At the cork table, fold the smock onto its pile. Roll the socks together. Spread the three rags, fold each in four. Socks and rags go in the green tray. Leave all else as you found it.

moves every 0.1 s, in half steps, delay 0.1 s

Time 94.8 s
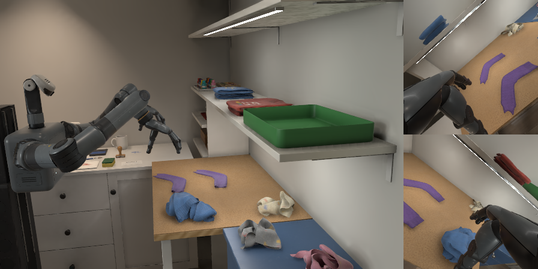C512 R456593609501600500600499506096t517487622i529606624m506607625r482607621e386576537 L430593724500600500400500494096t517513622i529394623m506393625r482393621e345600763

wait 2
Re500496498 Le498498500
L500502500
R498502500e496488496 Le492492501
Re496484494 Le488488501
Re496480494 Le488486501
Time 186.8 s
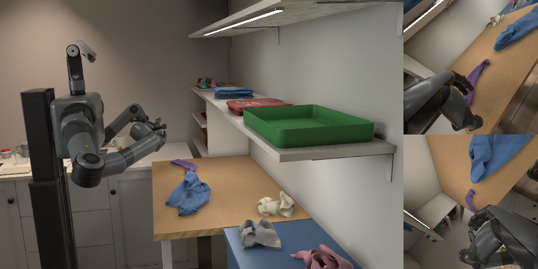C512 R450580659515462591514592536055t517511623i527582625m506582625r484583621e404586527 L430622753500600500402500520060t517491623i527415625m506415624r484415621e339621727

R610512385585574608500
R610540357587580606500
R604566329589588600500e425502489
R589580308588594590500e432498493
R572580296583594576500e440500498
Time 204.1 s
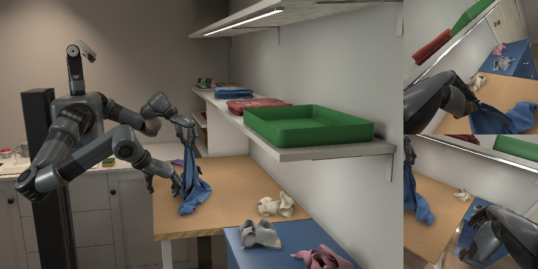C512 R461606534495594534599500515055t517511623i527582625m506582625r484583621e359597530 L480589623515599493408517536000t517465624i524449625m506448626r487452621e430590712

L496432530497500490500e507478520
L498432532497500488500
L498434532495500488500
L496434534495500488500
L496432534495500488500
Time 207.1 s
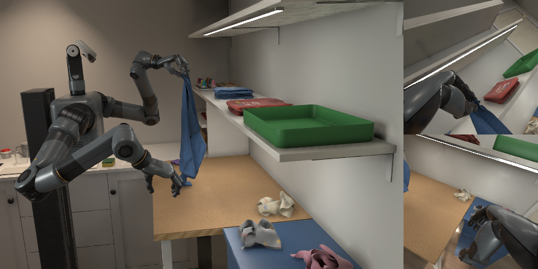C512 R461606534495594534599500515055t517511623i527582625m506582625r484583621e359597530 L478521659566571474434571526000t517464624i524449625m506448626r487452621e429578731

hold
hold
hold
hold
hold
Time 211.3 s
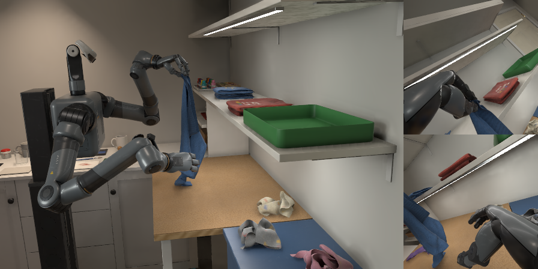C512 R475599584493541591600499508070t517504623i527590625m506590625r484590621e370614543 L478521659566571474434571526000t517464624i524449625m506448626r487452621e429578731

R514494555526502502500
R511496545522502503500
R508498535516502501500
R506498524512502501500
R503498512
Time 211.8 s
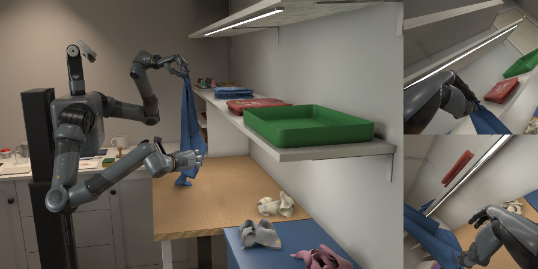C512 R479597599494520598600500507070t517504623i527590625m506590625r484590621e372619551 L478521659566571474434571526000t517464624i524449625m506448626r487452621e429578731

hold
hold
hold
R506496502500496500500t500508500i499494500m500494500r500495500
R511492509500494500500t500514500i499488500m500489500r501489500
R519488513500490500500t500514500i499488500m500488500r501488500 L500500500
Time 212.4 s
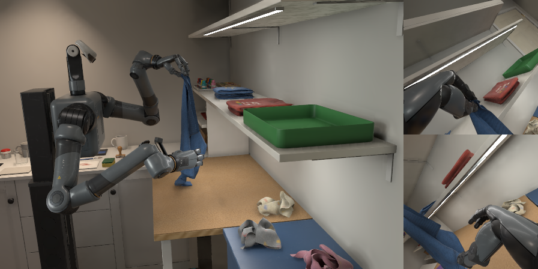C512 R480596600493517598600500507068t517505623i527589625m506589625r484589621e373620551 L478521659566571474434571526000t517464624i524449625m506448626r487452621e429578731

R525482518500486500500t500500501i499493500
R530476524502482500500t500506500i500497500m500498500r501494500
R532474530502480500500t500499500i500498500m500498500r500498500
R534472534500478500500t500503500i500497500m500496500r500497500
R532472536500478500500t500504500i500497500m500498500
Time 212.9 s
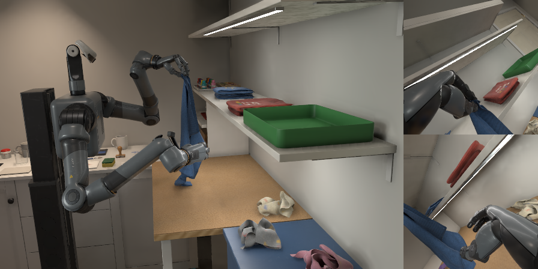C512 R486591606479516596598500521044t517517624i526577625m506578625r485576621e388618550 L478521659566571474434571526000t517464624i524449625m506448626r487452621e429578731

R529472538502478500500t501516498i499491499m500495499
R525474540502478500500t500502500i500499500m500499500
R523476544500480500500
R519478547500482500500
R515482549502484500500
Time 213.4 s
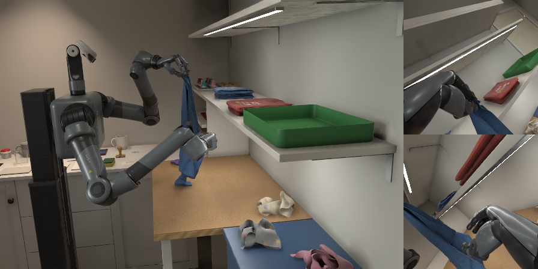C512 R494583617459515590591500542034t517523623i526572625m506574625r485575621e409613553 L478521659566571474434571526000t517464624i524449625m506448626r487452621e429578731

R511486551502486500500
R505490550500490500500
R500492552
R492496552500498500500
R483500549
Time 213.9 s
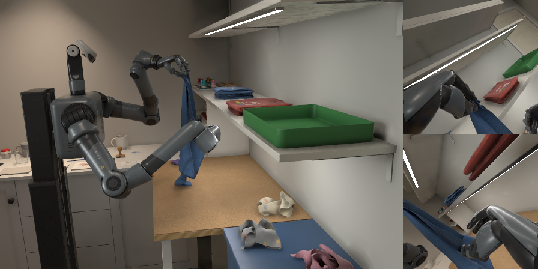C512 R496580630449514585585500552038t517520624i526574625m506574625r485574621e419610559 L478521659566571474434571526000t517464624i524449625m506448626r487452621e429578731

R475504546
R471506542
R474508534
R476508526
R481506519
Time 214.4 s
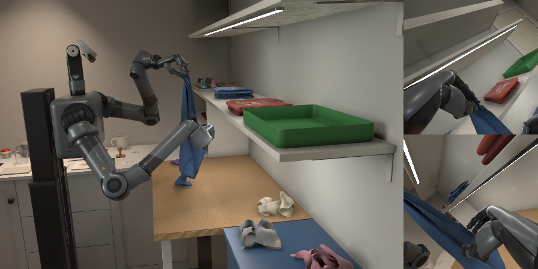C512 R490581643448514584585500553038t517520624i526574625m506574625r485574621e416613561 L478521659566571474434571526000t517464624i524449625m506448626r487452621e429578731

R487504515
R493502508
hold
hold
hold
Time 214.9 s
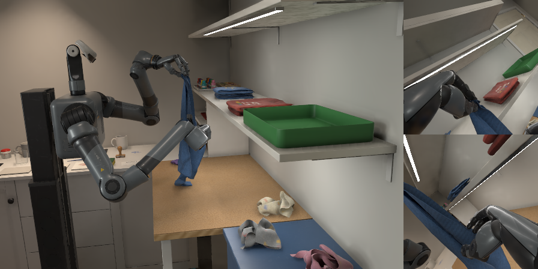C512 R487582646448514584585500552038t517520624i526574625m506574625r485574621e414615562 L478521659566571474434571526000t517464624i524449625m506448626r487452621e429578731

hold
hold
hold
hold
hold
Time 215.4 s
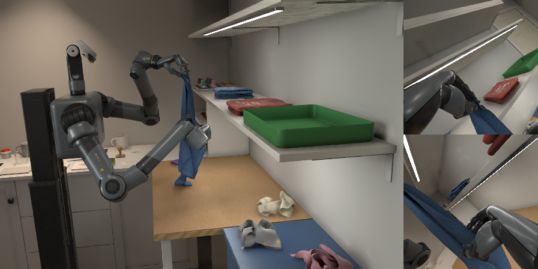C512 R487582646448514584585500552038t517520624i526574625m506574625r485574621e414615562 L478521659566571474434571526000t517464624i524449625m506448626r487452621e429578731

hold
hold
hold
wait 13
R500500502500498500500t500495500i500505500m500504500r500504500
R502500502500496500500t500491500i501508500m500508500r499508500
